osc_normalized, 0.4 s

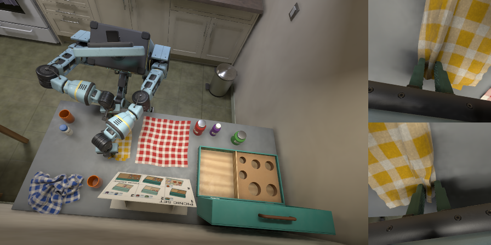R 460 9 14, 0 0 -100, 20 -98 0, 20. L 702 64 14, -1 0 -100, -21 98 0, 19. Base. Camera 957 390 1111, -44 7 -90, -13 98 13

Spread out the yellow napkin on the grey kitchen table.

[0.010, -0.044, 0.000, 0.009, -0.003, -0.001, 0.37, 0.011, -0.040, 0.001, 0.009, -0.005, -0.001, 0.36, 0.000, 0.000, 0.000]
